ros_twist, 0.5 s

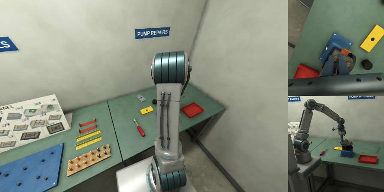R 441 -236 176, 0 -1 -100, 75 66 -1, 12. Base. Head -20 41. Camera 2 121 727, 71 -26 -66, -35 -94 0

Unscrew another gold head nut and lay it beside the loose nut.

twist: {linear: {x: 0.001, y: 0.000, z: 0.001}, angular: {x: 0.02, y: 0.00, z: 2.19}}
gripper: {position: 0.000}
cmd_vel: {linear: {x: 0.000, y: 0.000}, angular: {z: 0.000}}
head: {pan: 0.00, tilt: 0.00}
